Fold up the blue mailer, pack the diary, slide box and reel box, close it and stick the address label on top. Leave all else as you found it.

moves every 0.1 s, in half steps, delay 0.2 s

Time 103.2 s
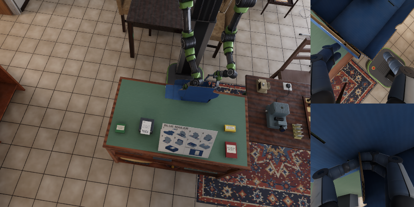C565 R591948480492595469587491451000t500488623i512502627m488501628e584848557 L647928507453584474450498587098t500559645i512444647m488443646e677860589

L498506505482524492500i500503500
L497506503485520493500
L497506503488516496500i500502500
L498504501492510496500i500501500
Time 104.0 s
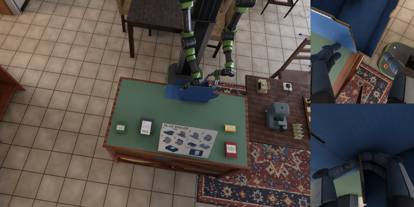C565 R591948480492595469587491451000t500488623i512502627m488501628e584848557 L646929509452583470470517594098t500559645i512444647m488443646e677860592

L497504473494510496500t500488500i500512500m500512500
L495504463494512494500t500497500i500502500m500503500
L492504460493514492500t500486500i500512501m500510501
L489506464494514489500t500474497i500520499m500520499
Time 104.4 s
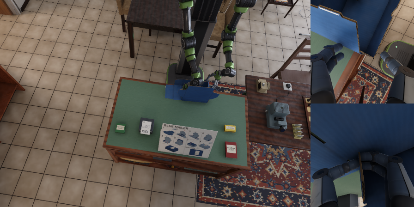C565 R591948480492595469587491451000t500488623i512502627m488501628e584847556 L647929507453583469473519594082t500550646i512450646m488452646e677860591

L489504468496512489500t500465493i500529497m500528497
L485506476497508486500t500479496i500521499m500517498
L482504479499506485500t500490497i500517498m500506497
L481504483499506485500t500501499i500510498m500494498
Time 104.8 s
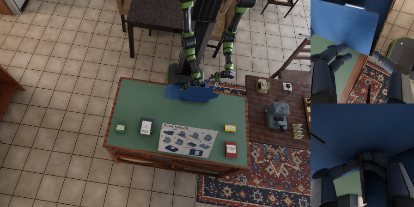C565 R591948480492595469587491451000t500488623i512502627m488501628e584847556 L646929501457584468479525595043t500528643i512459645m488475645e677860586

L481506483499504485500t500505500i500506499m500490499
L482508485500502483500t500506501i500502500m500489500
L484508491501500480500t500505501i500499501m500492501
L485510493501496474500t500504501i500497502m500494501
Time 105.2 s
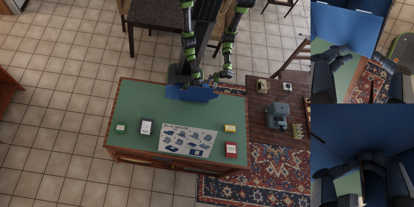C565 R591948480492595469587491451000t500488623i512502627m488501628e584847556 L645929500463587468482528595051t500534643i512464643m488469643e677860585

L485510495501494468500t500503499i500497500m500497499
L488512496502492463500m500498499
L488512496501492461500t500504501i500494504m500495502
L490512497501492466500t500505503m500494504
